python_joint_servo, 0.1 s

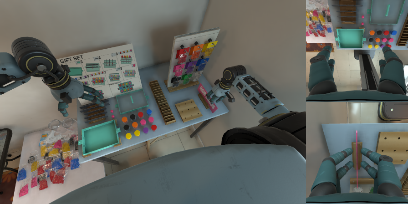R joints -12 52 6 92 53 -84 -93, 362 -491 89, 0 0 -100, 0 100 0, 17, tips 19 -17 131, 19 17 131, -19 17 131, -19 -17 131. L joints 89 49 -88 117 -90 91 -22, 414 155 312, 0 0 -100, 0 -100 0, 112, tips 19 66 131, 19 -66 131, -19 -66 131, -19 66 131. Torso joints 779. Base. Camera 116 -23 722, 47 -16 -87, -32 -95 0
right.servo_j([-0.214, 0.911, 0.112, 1.602, 0.919, -1.467, -1.617])
right.gripper.move(0.017)
right.move_thumb(0.019, -0.017, 0.131)
right.move_index(0.019, 0.017, 0.131)
right.move_middle(-0.019, 0.017, 0.131)
right.move_ring(-0.019, -0.017, 0.131)
left.servo_j([1.562, 0.864, -1.541, 2.043, -1.566, 1.593, -0.392])
left.gripper.move(0.112)
left.move_thumb(0.019, 0.066, 0.131)
left.move_index(0.019, -0.066, 0.131)
left.move_middle(-0.019, -0.066, 0.131)
left.move_ring(-0.019, 0.066, 0.131)
torso.move(0.779)
base.move(0.000, 0.000, 0.000)

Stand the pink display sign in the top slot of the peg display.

right.servo_j([-0.200, 0.890, 0.080, 1.565, 0.897, -1.427, -1.629])
right.gripper.move(0.010)
right.move_thumb(0.019, -0.012, 0.131)
right.move_index(0.019, 0.012, 0.131)
right.move_middle(-0.019, 0.012, 0.131)
right.move_ring(-0.019, -0.013, 0.131)
